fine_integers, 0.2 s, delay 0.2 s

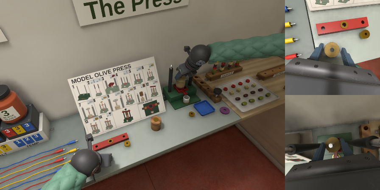R 873 -151 139, 50 5 -87, 10 -99 0, 49. L 650 361 17, 47 -20 -86, -39 -92 0, 58. Base. Camera 238 300 725, 69 -24 -69, -38 -92 -6
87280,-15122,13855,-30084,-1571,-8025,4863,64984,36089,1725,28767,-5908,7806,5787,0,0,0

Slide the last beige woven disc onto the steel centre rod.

87300,-15163,13865,-30088,-1581,-8009,6063,64989,36137,1662,28769,-5907,7803,4087,-7,-1,-3
